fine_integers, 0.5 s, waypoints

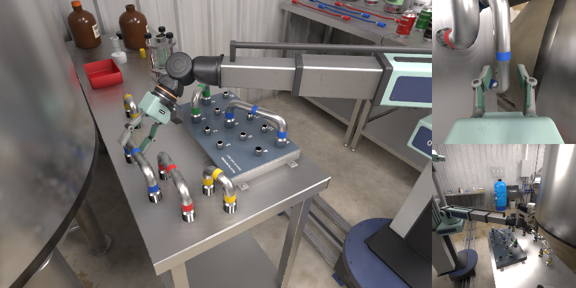R 828 -441 90, 75 19 -64, 64 4 77, 52. Base. Camera 910 164 556, -36 -68 -64, -87 48 -2
82811,-44093,8957,16334,18591,9600,5158,0,0,0

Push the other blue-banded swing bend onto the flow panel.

83376,-44086,8354,16344,18595,9577,1156,6,-4,0
